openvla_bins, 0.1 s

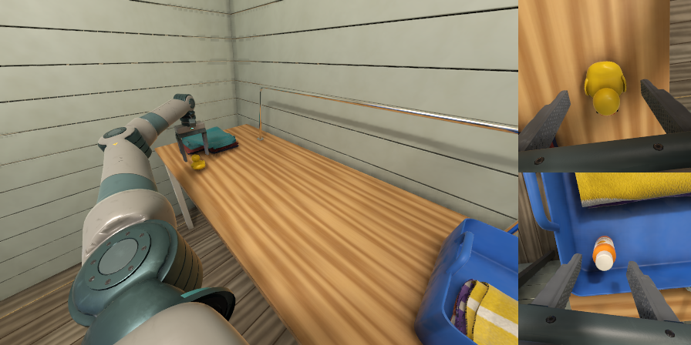R 771 255 249, 0 83 56, -43 -51 75, 67. L -323 -87 891, 0 83 56, -76 36 -53, 105. Base. Head 50 34. Camera 507, 0 -83 -56

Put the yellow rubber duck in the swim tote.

123 123 116 128 132 131 139 128 131 130 128 128 128 209 128 128 128 128 128
